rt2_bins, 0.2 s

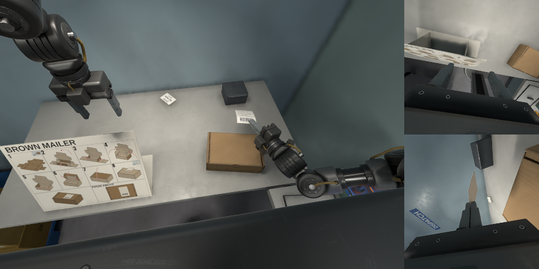R 502 -267 191, 95 27 -17, -19 5 -98, 0. L 478 220 372, 0 0 -100, -3 -100 0, 80. Base. Head -9 57. Camera 119 -10 758, 53 -8 -84, -15 -99 0

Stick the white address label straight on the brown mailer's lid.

0 135 142 128 128 128 135 255 128 128 129 128 128 126 70 128 128 120 128 128
